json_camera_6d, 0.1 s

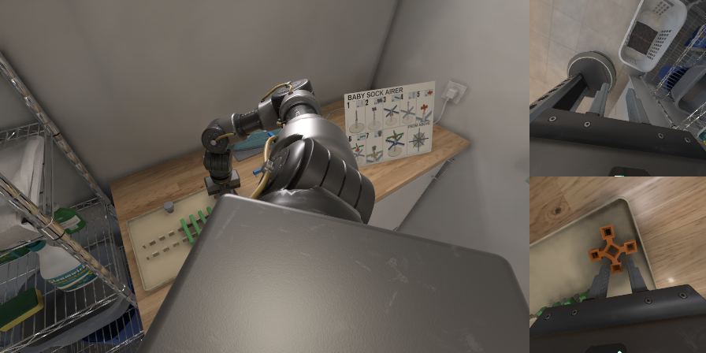R -145 79 890, -4 62 78, 93 -26 25, 32. L -361 543 311, 0 70 72, -70 -51 50, 32. Head -74 46. Camera 1626, 0 -70 -72
{"right": {"position": [-0.145, 0.079, 0.890], "rotation": [-0.362, -0.739, 0.568, 0.931, -0.262, 0.253], "gripper": 0.032}, "left": {"position": [-0.361, 0.543, 0.311], "rotation": [-0.718, 0.500, -0.485, -0.696, -0.513, 0.502], "gripper": 0.032}, "head": [-1.291, 0.801]}

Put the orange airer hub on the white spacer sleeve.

{"right": {"position": [-0.144, 0.079, 0.890], "rotation": [-0.363, -0.738, 0.569, 0.931, -0.263, 0.253], "gripper": 0.000}, "left": {"position": [-0.361, 0.543, 0.311], "rotation": [-0.718, 0.500, -0.485, -0.697, -0.513, 0.501], "gripper": 0.032}, "head": [-1.290, 0.801]}
